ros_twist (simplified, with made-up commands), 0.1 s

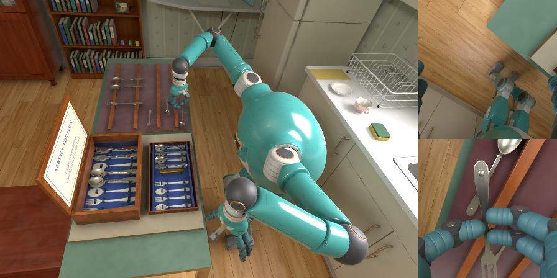R 408 -281 66, 0 -1 -100, 89 46 0, 0, tips 0 -11 129, 12 7 131, -12 7 131. L 319 440 186, -1 0 -100, 57 -82 -1, 126, tips 0 75 145, 12 -74 147, -12 -74 147. Base. Camera 485 718 914, -17 -66 -73, -98 14 10

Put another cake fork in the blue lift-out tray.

right_twist: {linear: {x: 0.022, y: 0.233, z: 0.005}, angular: {x: -0.14, y: 0.15, z: 0.65}}
right_gripper: {position: 0.000}
right_thumb: {thumb_x: 0.000, thumb_y: 0.000, thumb_z: 0.000}
right_index: {index_x: 0.000, index_y: 0.000, index_z: 0.000}
right_middle: {middle_x: 0.000, middle_y: 0.000, middle_z: 0.000}
left_twist: {linear: {x: 0.000, y: 0.000, z: 0.000}, angular: {x: 0.00, y: 0.00, z: 0.00}}
left_gripper: {position: 0.126}
left_thumb: {thumb_x: 0.000, thumb_y: 0.000, thumb_z: 0.000}
left_index: {index_x: 0.000, index_y: 0.000, index_z: 0.000}
left_middle: {middle_x: 0.000, middle_y: 0.000, middle_z: 0.000}
cmd_vel: {linear: {x: 0.000, y: 0.000}, angular: {z: 0.00}}
